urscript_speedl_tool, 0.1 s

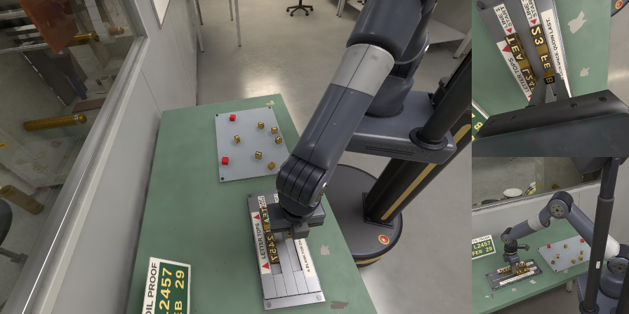R 81 537 214, 1 100 0, 99 -1 12, 20. Base. Camera 594, -7 75 66, 100 10 0

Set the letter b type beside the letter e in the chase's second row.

speedl(in_tool([-0.005, -0.003, 0.007, 0.00, 0.00, 0.00]), a=5)
rq_move(255)
set_base([0.000, 0.000, 0.00])
